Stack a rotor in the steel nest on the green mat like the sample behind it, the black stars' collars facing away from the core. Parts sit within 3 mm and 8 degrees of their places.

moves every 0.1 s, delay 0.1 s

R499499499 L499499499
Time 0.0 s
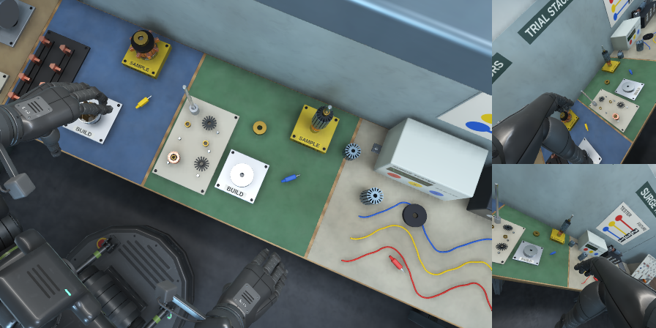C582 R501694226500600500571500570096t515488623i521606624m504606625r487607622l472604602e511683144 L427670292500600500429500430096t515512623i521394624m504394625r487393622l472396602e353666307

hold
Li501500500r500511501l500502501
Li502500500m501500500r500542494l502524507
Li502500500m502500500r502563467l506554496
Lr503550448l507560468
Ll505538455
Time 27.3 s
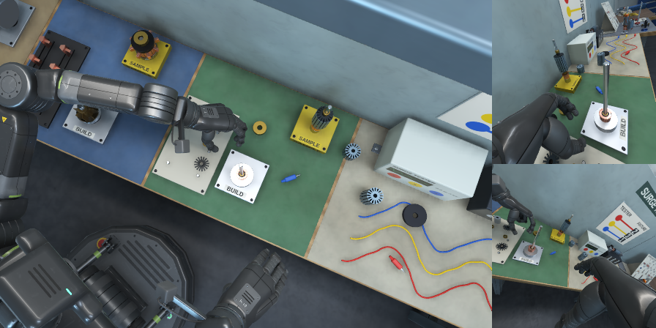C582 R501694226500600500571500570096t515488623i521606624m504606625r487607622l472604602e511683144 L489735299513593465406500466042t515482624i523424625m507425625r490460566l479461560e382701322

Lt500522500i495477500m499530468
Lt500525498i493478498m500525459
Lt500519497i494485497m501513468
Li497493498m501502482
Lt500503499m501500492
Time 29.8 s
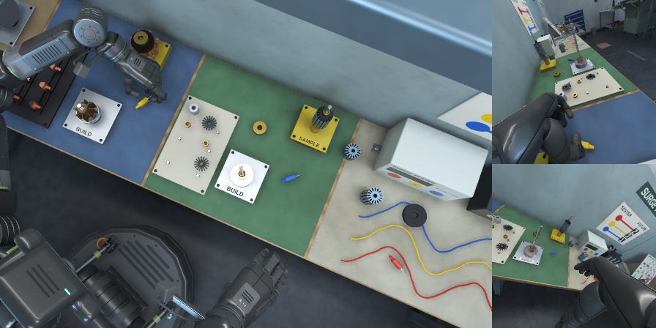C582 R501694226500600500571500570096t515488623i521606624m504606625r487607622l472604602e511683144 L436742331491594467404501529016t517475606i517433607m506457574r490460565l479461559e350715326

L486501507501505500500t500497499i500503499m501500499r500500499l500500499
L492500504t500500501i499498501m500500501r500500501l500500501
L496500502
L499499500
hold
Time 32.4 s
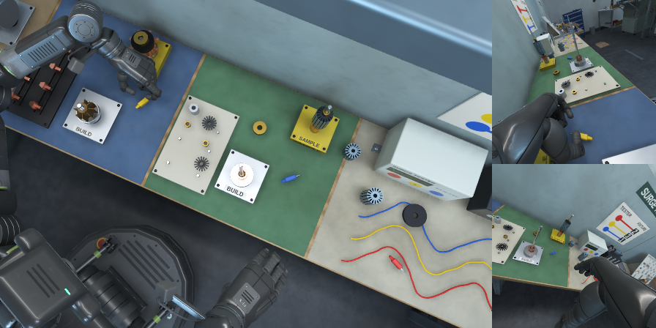C582 R501694226500600500571500570096t515488623i521606624m504606625r487607622l472604602e511683144 L435741331490594467404499526014t517474607i517432608m506457574r490460566l478461560e348715326

L524488484500484500500
L527487482500482500500e504490500
L528487482500480500500
L526487483500480499500
L521491485500480499500
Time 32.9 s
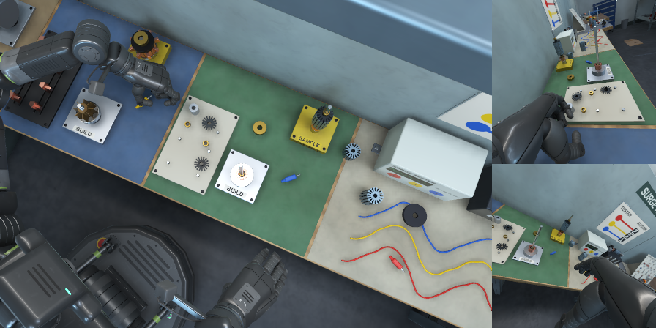C582 R501694226500600500571500570096t515488623i521606624m504606625r487607622l472604602e511683144 L448736323501594466400499496014t517474607i517432608m506457574r490460566l478461560e350711326

L515495488500480500500
L510499492500480500500
L506501495500480499500
L502504497500479499500e494493498
L501504497500480500500
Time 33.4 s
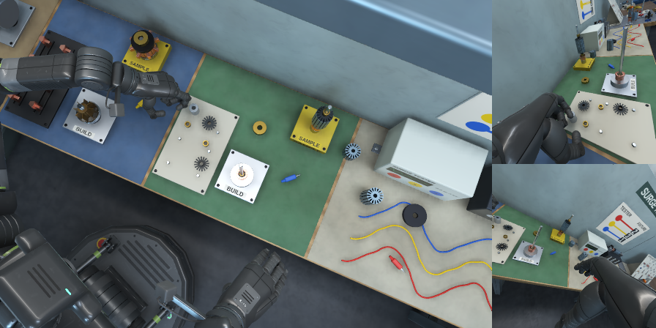C582 R501694226500600500571500570096t515488623i521606624m504606625r487607622l472604602e511683144 L455735319512594468406500465014t517474607i517432608m506457574r490460566l478461560e350708326

L501504497500480500500
L501505497500480500500
L501505497500480500500
L501504497500480500500
L501504497500480500500
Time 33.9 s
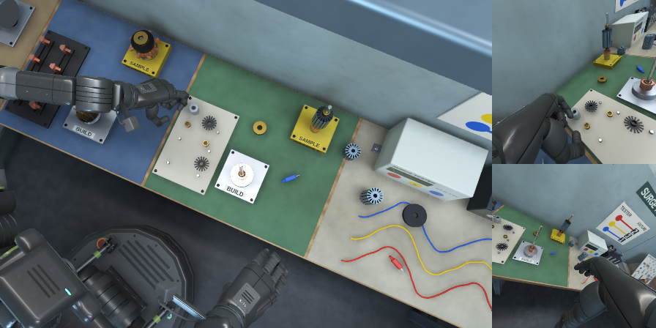C582 R501694226500600500571500570096t515488623i521606624m504606625r487607622l472604602e511683144 L456738318523594475426500432014t517474607i517432608m506457574r490460566l478461560e349705325

L502504497500480500500
L502505497500480500500e515492500
L501505497500480500500
L501504496500480500500
L502505497500480500500
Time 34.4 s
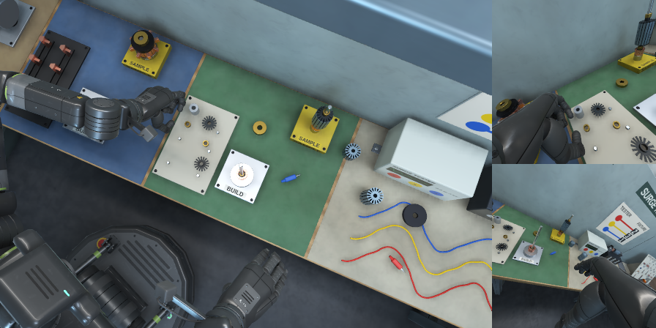C582 R501694226500600500571500570096t515488623i521606624m504606625r487607622l472604602e511683144 L458740317530594483451500413014t517474607i517432608m506457574r490460566l478461560e354702325

L502505497500480500500
L502505497500480500500
L502504497500481500500
L502505497500480500500e525494498
L501505497500481500500e525495497
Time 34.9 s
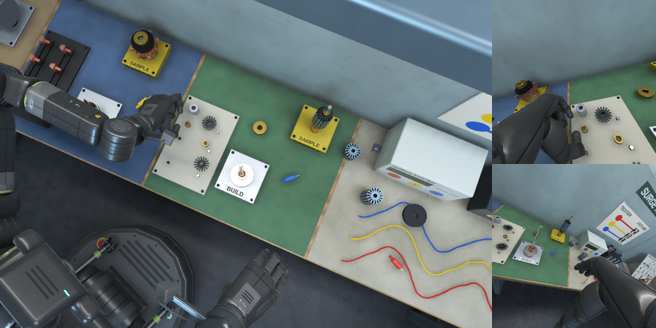C582 R501694226500600500571500570096t515488623i521606624m504606625r487607622l472604602e511683144 L459744316534594496487500401014t517474607i517432608m506457574r490460566l478461560e365701325

L501504497500482500500e525496496
L501502497500485500500e521496496
L501502497500488500500
L500502498500492500500
L500501500500495500500
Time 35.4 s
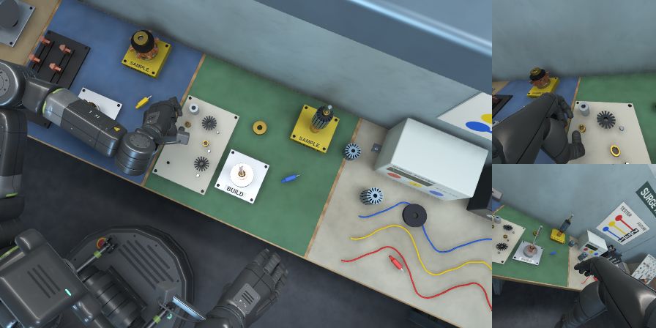C582 R501694226500600500571500570096t515488623i521606624m504606625r487607622l472604602e511683144 L460746315534594505515500401014t517474607i517432608m506457574r490460566l478461560e376698323

hold
hold
L499499499
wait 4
L498499501
hold
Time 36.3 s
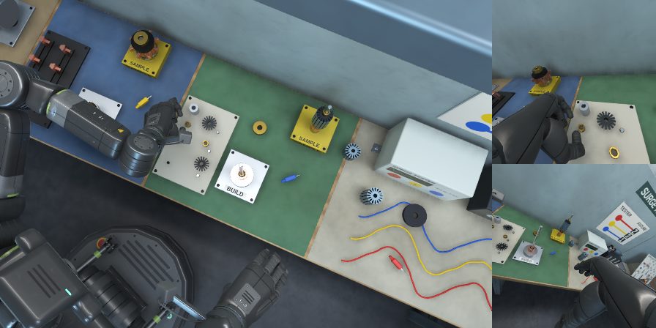C582 R501694226500600500571500570096t515488623i521606624m504606625r487607622l472604602e511683144 L460746315534594506517500402014t517474607i517432608m506457574r490460566l478461560e378698323

hold
hold
L501501500
L503504500
L505509500
L506513501499501500500
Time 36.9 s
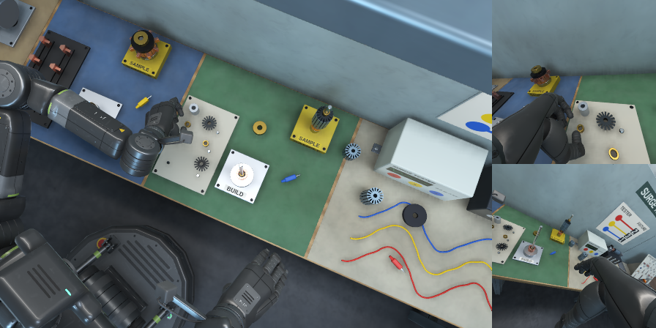C582 R501694226500600500571500570096t515488623i521606624m504606625r487607622l472604602e511683144 L461747316534594506517500402014t517474607i517432608m506457574r490460566l478461560e378699323

L504515501
L501513500500500500500
L499509499
L499506499
L499503500
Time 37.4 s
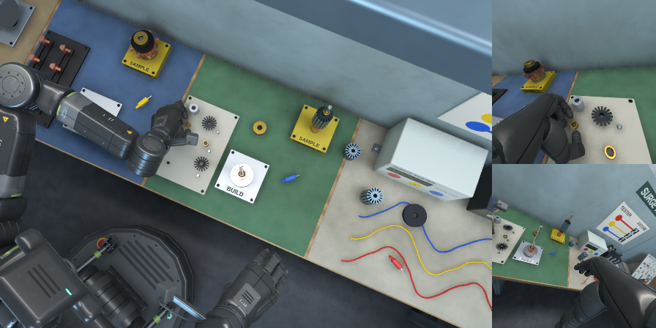C582 R501694226500600500571500570096t515488623i521606624m504606625r487607622l472604602e511683144 L463754316533594505517500401014t517474607i517432608m506457574r490460566l478461560e380703323

hold
hold
Lt500497500i500503500
Lt500495500i501505500
hold
Li501505500
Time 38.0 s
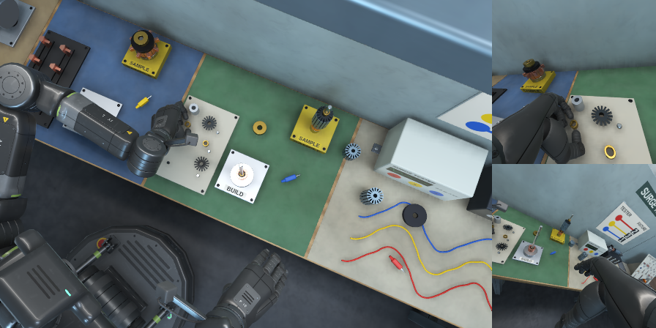C582 R501694226500600500571500570096t515488623i521606624m504606625r487607622l472604602e511683144 L463754316534594506517500401013t518473606i517434608m506457574r490460566l478461560e380703323

Li500505500
Li500505500
Lt499498500i500505500
Lt499497500i500502500
Lt500499499
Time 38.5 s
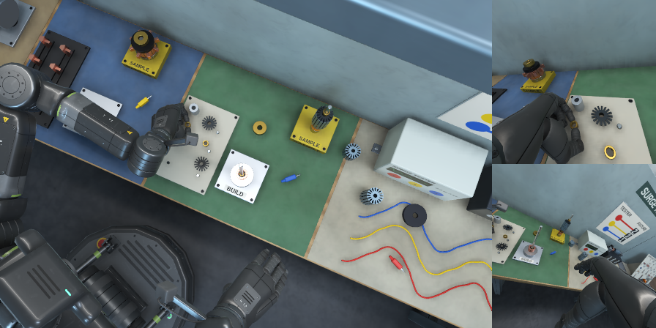C582 R501694226500600500571500570096t515488623i521606624m504606625r487607622l472604602e511683144 L463754316534594506517500401005t518469606i518441608m506457574r490460566l478461560e380703323

Lt500497499i500502499m500500497r500500497l500500497
L499500500t500498499l501500497
L499497500t500497499i501504499m500500497r500500497
L499491500m500500497r500500497l501499498
L500481499500501500500m500500497r500500497l500500498
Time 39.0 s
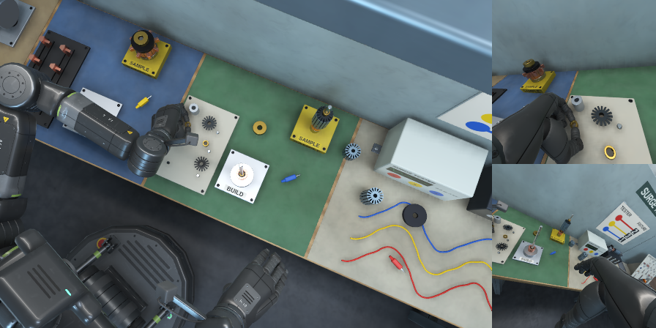C582 R501694226500600500571500570096t515488623i521606624m504606625r487607622l472604602e511683144 L463754316533594506517500401003t518467606i518441608m506457571r490460563l479461557e380703323

L501472497500502500500t500499500i500503499m500500497r500500497l500500498e499485497
L505470493500504500500m500499498r500499498l500499498e502485496
L510471489500508500500i500503498l500499499e505486495
L515472484500512500500t500499499r500499500e508487494
L519471481500515500500e509488494
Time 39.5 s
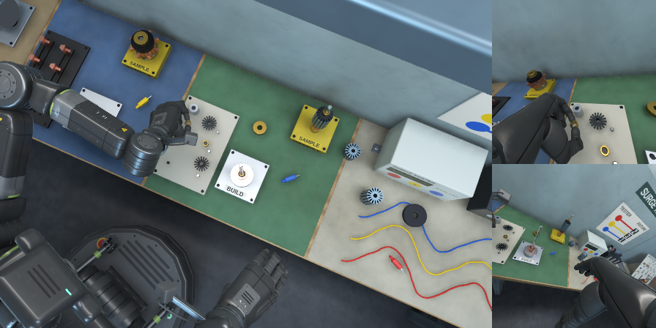C582 R501694226500600500571500570096t515488623i521606624m504606625r487607622l472604602e511683144 L464744314534594504513500401004t518467606i518441608m506456567r490459560l479460554e381697322

L523468477500517499500e511488493
L525466475500519499500e514487491
L527465473500520499500e515486490
L527464473500520500500
L527465474500520500500
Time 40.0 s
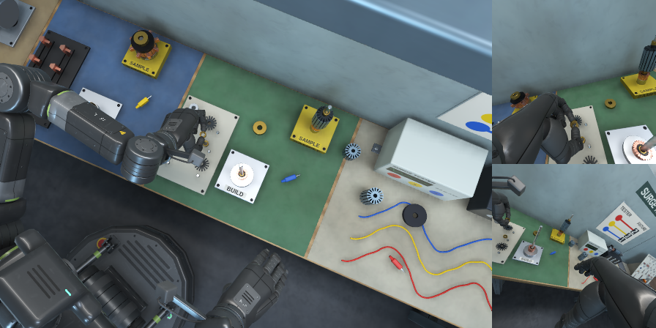C582 R501694226500600500571500570096t515488623i521606624m504606625r487607622l472604602e511683144 L477727302533594493480500402004t518467606i518441608m506456567r490459560l479459554e386690318

L525466475500519499500
L522469477500517499500
L519474481500514499500
L515479485500511499500
L512483488500509499500e508495493
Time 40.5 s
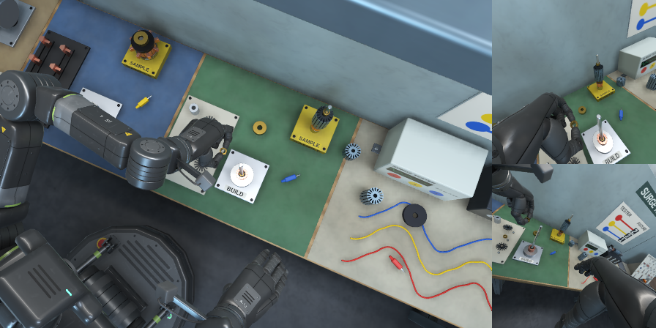C582 R501694226500600500571500570096t515488623i521606624m504606625r487607622l472604602e511683144 L489712290530594484453500412004t518467606i518441608m506456567r490459560l479459554e395685312

L507489492500506500500e505496495
L503493496500504500500e505499497
L501495498e503501499
hold
hold
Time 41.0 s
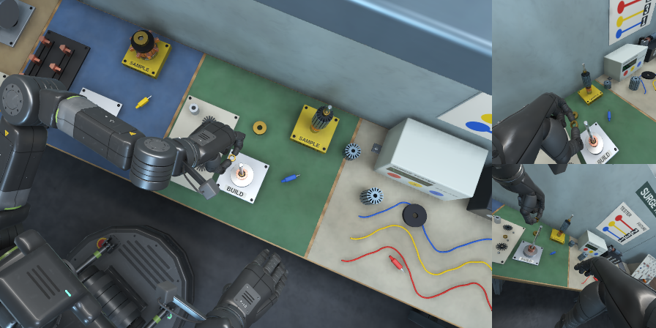C582 R501694226500600500571500570096t515488623i521606624m504606625r487607622l472604602e511683144 L494706285527594480442500418004t518467606i518441608m506456567r490459560l479459554e398683309

hold
hold
L500499498
L503499497
L506500495
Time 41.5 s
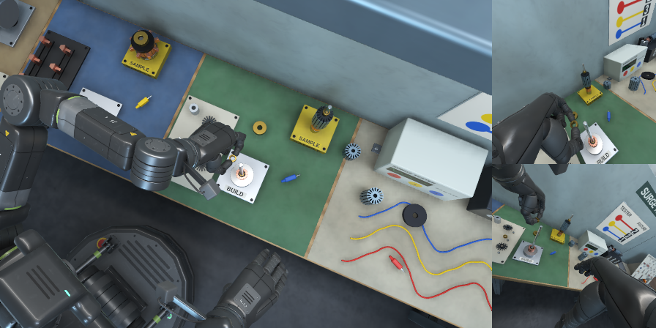C582 R501694226500600500571500570096t515488623i521606624m504606625r487607622l472604602e511683144 L494706285528594480442500418004t518467606i518441608m506456567r490459560l479459554e398683309

L509500493
L508500493
L505500495
L501502498
L499504500
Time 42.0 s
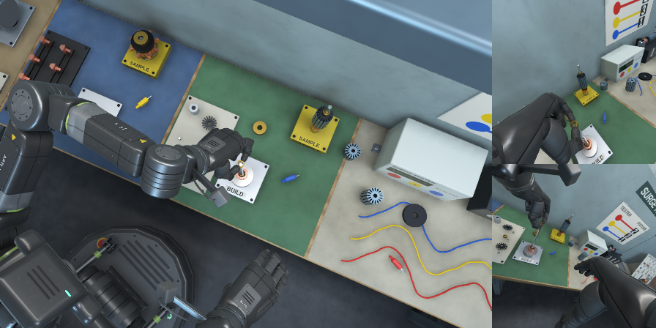C582 R501694225500600500571500570096t515488623i521606624m504606625r487607622l472604602e511683144 L498706282528594480442500418004t518467606i518441608m506456567r490459560l479459554e402683307

L499505501
L499506500
L499509500e499503502
L498514500e500505503
L498522500e499509505
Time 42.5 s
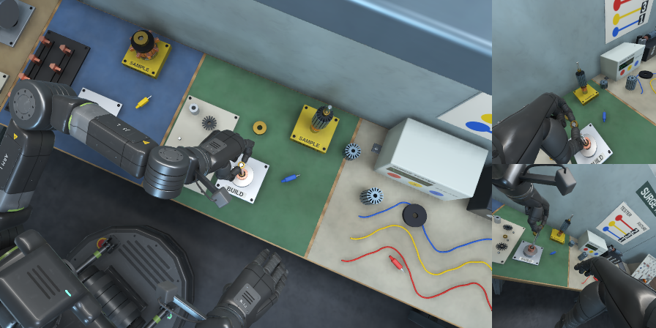C582 R501694226500600500571500570096t515488623i521606624m504606625r487607622l472604602e511683144 L498710282528594480442500418004t518467606i518441608m506456567r490459560l479459554e402685308

L499531500
L499541500
L499546500
L498544499
L498538499e501519506
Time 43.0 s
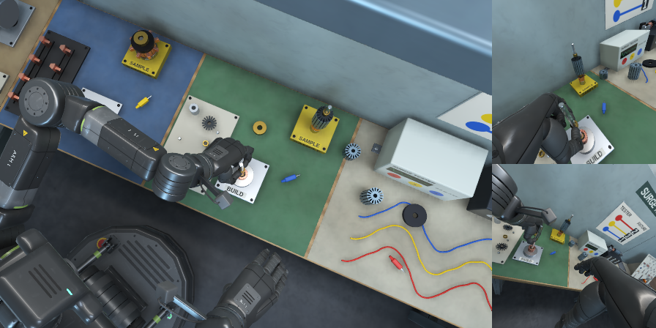C582 R501694226500600500571500570096t515488623i521606624m504606625r487607622l472604602e511683144 L498730282528594480442500418004t518467606i518441608m506456567r490459560l479459554e402692311

L498527500e501512503
L499519500e501509502
L499512500e502507501
L499509500e501505501
hold
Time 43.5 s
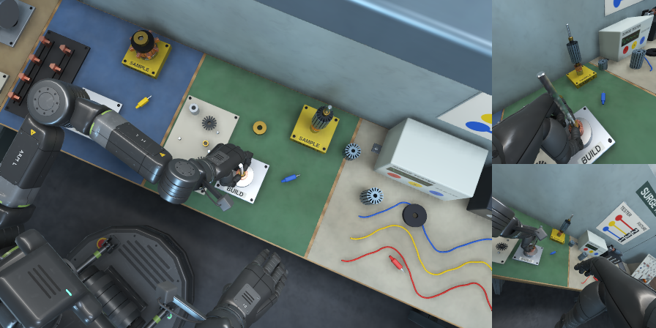C582 R501694225500600500571500570096t515488623i521606624m504606625r487607622l472604602e511683144 L498741282528594480442500418004t518467606i518441608m506456567r490459560l479459554e403699313

hold
L498499500
hold
hold
Li500502499
Lt499500500i500500501
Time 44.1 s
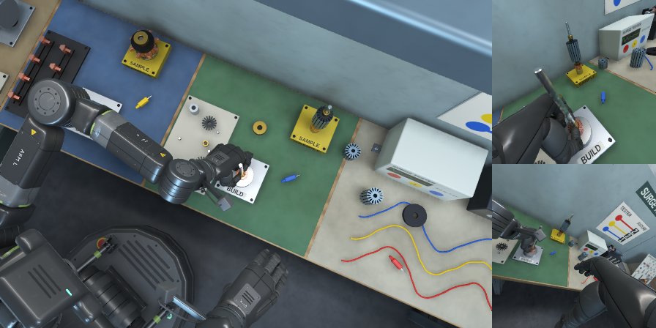C582 R501694226500600500571500570096t515488623i521606624m504606625r487607622l472604602e511683144 L498743282528594480442500418004t518467606i518441608m506456567r490459560l479459554e403699313

Lt500501500i500499500
Lt500502500i500498500
Lt501503501i500498500
Lt500504501i499497500
Lt499506501i499493500m500500503r500500502l500500502
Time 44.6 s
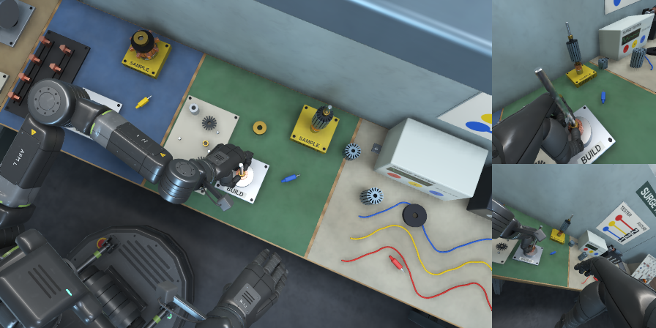C582 R501694226500600500571500570096t515488623i521606624m504606625r487607622l472604602e511683144 L498742282528594480442500418007t518469607i518439608m506456567r490459560l479459554e403699313

Lt499506501m500501505r500500503
Lt499505500m500501505r499500503
Lt499502499m500500504l500500502
L498497501t500499499r500500502
L495494502r500500502l500500502
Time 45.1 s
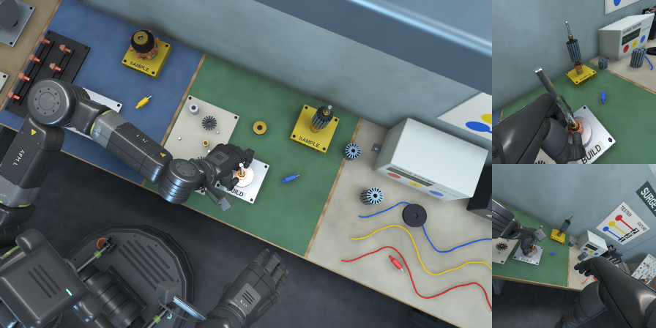C582 R501694226500600500571500570096t515488623i521606624m504606625r487607622l472604602e511683144 L498743282528594480442500418017t517476607i517432608m506457573r490459563l478459556e403699313

L490490506t500498500m500500501
L483488511500501500500r500501501l500501501
L479489517500502501500t499505500i499494499r500501501
L479493522501505501500t498510501i499490499
L481499526503508502500l501500501
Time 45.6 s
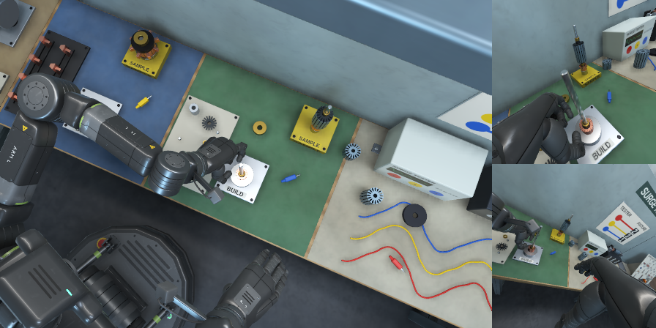C582 R501694225500600500571500570096t515488623i521606624m504606625r487607622l472604602e511683144 L493739286527594480441500419017t517475607i517431608m506456574r490460565l478460559e396698316

L483503531504511504500e473506512
L482506536505514505500t500502500l501500501e472505511
L480506540506516505500e471506510
L480507540506516505500
L482505536505514504500
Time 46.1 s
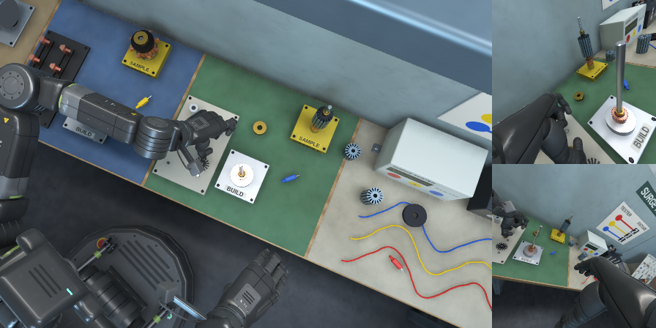C582 R501694226500600500571500570096t515488623i521606624m504606625r487607622l472604602e511683144 L485740301518597482428501431030t516484607i516422607m506456574r490460566l479460560e382701322

L485505529504512504500
L488503524504510503500
L491502517503507502500
L493501510502504501500
L496500505501502501500
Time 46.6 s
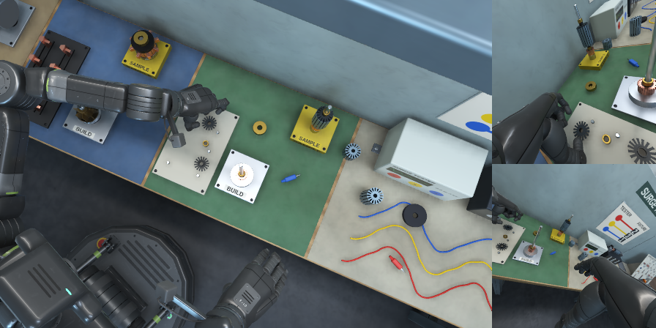C582 R501694226500600500571500570096t515488623i521606624m504606625r487607622l472604602e511683144 L476743317508599487414500449030t516484607i516422607m506456574r490460566l479460560e373705325

hold
hold
hold
hold
L500501498
L501504496
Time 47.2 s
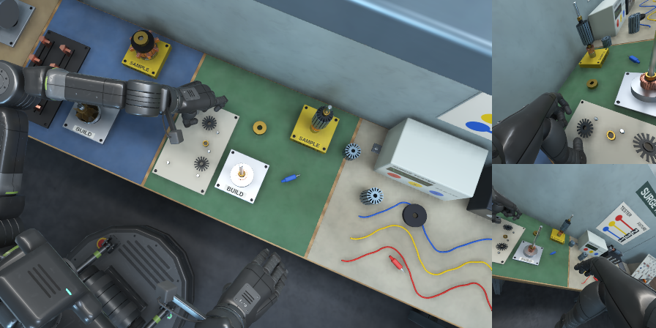C582 R501694226500600500571500570096t515488623i521606624m504606625r487607622l472604602e511683144 L476744319507599488413500450030t516484607i516422607m506456574r490460566l479460560e373705325

L502509494
L502513493
L502514495e503504500
L500513498
L499509499
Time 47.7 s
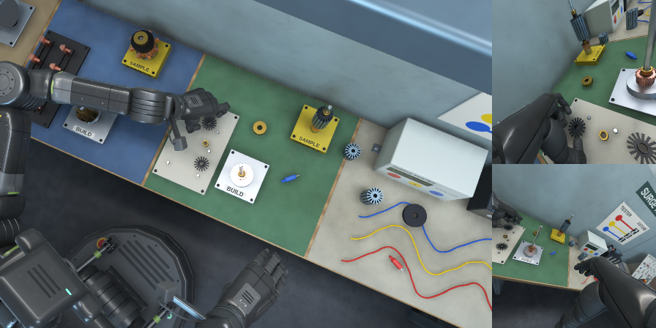C582 R501694226500600500571500570096t515488623i521606624m504606625r487607622l472604602e511683144 L477750317507599488413500450030t516484607i516422607m506456574r490460566l479460560e374707325

L498507500
hold
L500500500
hold
Lt500496499i500505500
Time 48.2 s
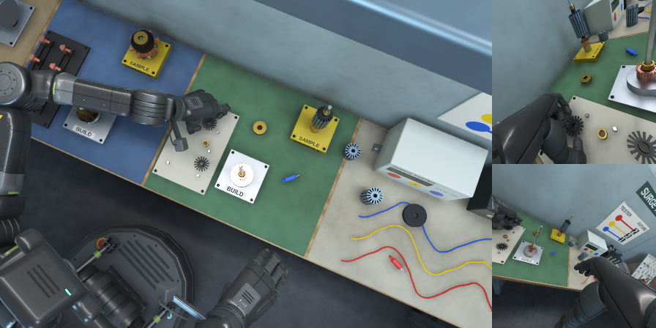C582 R501694226500600500571500570096t515488623i521606624m504606625r487607622l472604602e511683144 L477752317507599488413500450030t516484607i516422607m506456574r490460566l479460560e374708325

hold
Lt501496499i501505500
Lt501496500i501505501
Li501505500
Li500505500
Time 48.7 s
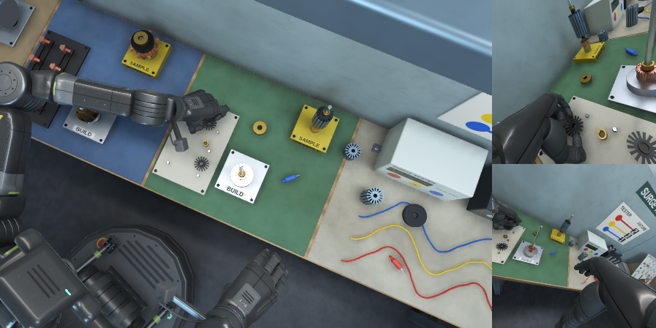C582 R501694226500600500571500570096t515488623i521606624m504606625r487607622l472604602e511683144 L477752317507599488413500450021t517479607i517429608m506456574r490460566l479460560e374708325

Lt500503500i500501500
Lt500500499i500502499m500500499r500500499l500500499
L499497500t500499499m500500497r500500497l500500497
L499493499t500497499i500504499
L499485499m500500497r500500497l500500498
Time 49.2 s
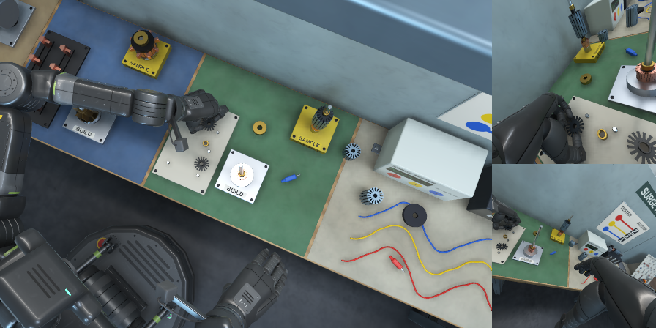C582 R501694226500600500571500570096t515488623i521606624m504606625r487607622l472604602e511683144 L477752317507599488413500450020t517479606i517432607m506456572r490460564l479460558e374708325

L500476498m500500497r500500497l500500498
L503467493m500500497l500499498
L508460485m500500497r500499498l501499498e513479494
L513458478m500500497e520476491
L517457472e525475488
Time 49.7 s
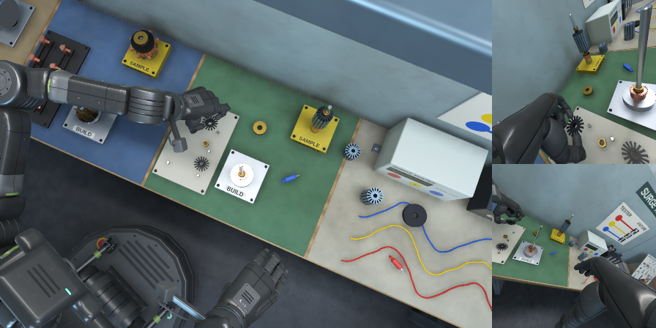C582 R501694226500600500571500570096t515488623i521606624m504606625r487607622l472604602e511683144 L479737313507599488413500450019t517478606i517432608m506456568r490459560l479459555e376702324

L519454469i501504498r500499499l500500499
L519455468
L518456469
L517459470
L515463474e521478480
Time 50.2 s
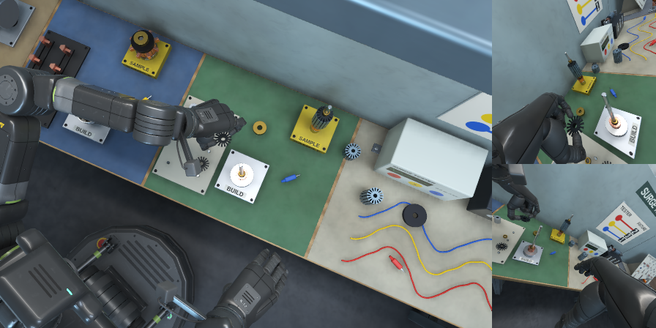C582 R501694226500600500571500570096t515488623i521606624m504606625r487607622l472604602e511683144 L489716297507599488413499450019t517478606i517432608m506456566r490458559l479459554e390689316

L512470479
L508477485
L505485490
L502491495
hold
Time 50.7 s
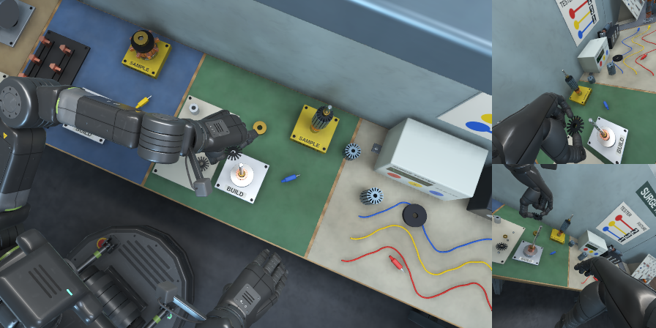C582 R501694225500600500571500570096t515488623i521606624m504606625r487607622l472604602e511683144 L494704289506599488413499450019t517478606i517432608m506456566r490458559l479459553e398681308

hold
hold
L499499498501499499500
L501500496502498499500
L503500493503496500500
L504500490503494500500
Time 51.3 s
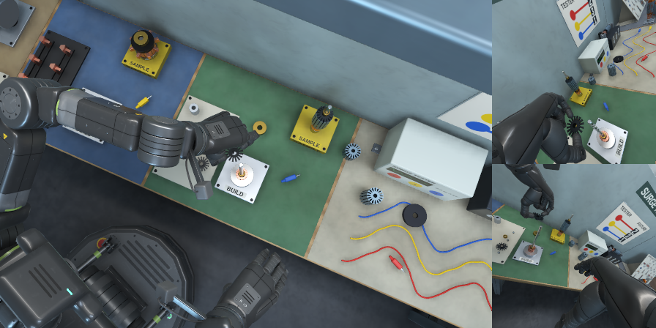C582 R501694226500600500571500570096t515488623i521606624m504606625r487607622l472604602e511683144 L495703288508599489414501449019t517478606i517432608m506456566r490458559l479459553e399680307

L505500489504493500500
L505500489504494499500
L503499491503495499500
L501500494502497500500
L500501498
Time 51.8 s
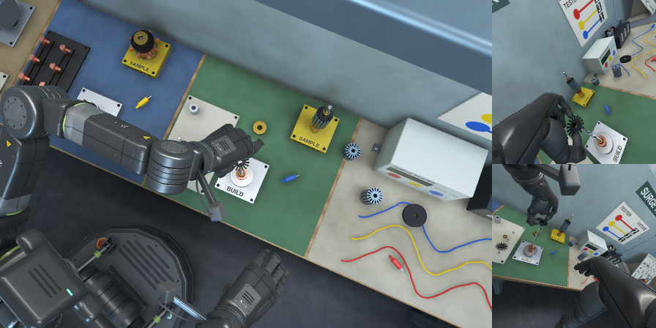C582 R501694225500600500571500570096t515488623i521606624m504606625r487607622l472604602e511683144 L498704283509600496420505441019t517478606i517432608m506456566r490458559l479459553e403677302

L499503499
L499504500
L498505500
L498504500
L498503500
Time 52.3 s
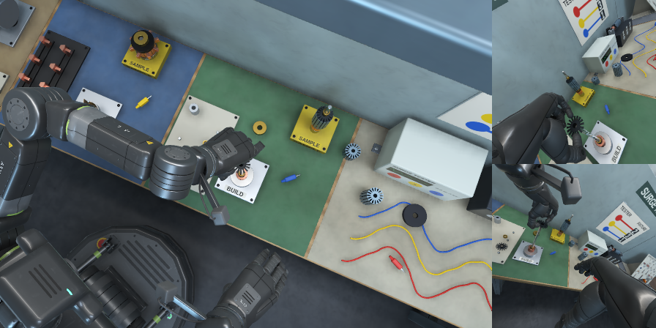C582 R501694226500600500571500570096t515488623i521606624m504606625r487607622l472604602e511683144 L498705282508600497420505440019t517478606i517432608m506456566r490458559l479459553e404677302

L499501500
hold
hold
hold
L498502500499499500500
L498505500499499499500
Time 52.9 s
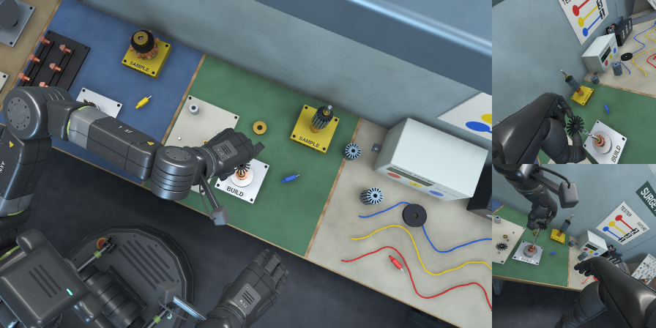C582 R501694226500600500571500570096t515488623i521606624m504606625r487607622l472604602e511683144 L498707282508600497420505440019t517478606i517432608m506456566r490458559l479459553e404678302

L498507501497499498500
L498507501495500496500e492506509
L498509501492500493500
L497511501490501492500
L497511501489501492500
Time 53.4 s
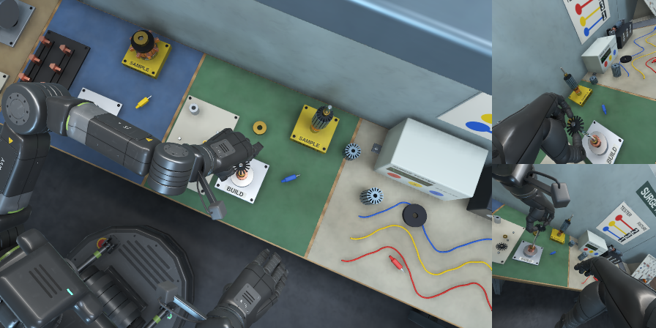C582 R501694226500600500571500570096t515488623i521606624m504606625r487607622l472604602e511683144 L498711282514599490421505439019t517478606i517432608m506456566r490458559l479459553e401681306

L498511501490501493500
L499513500493500494500
L499516500496500496500
L498524500
L498532500
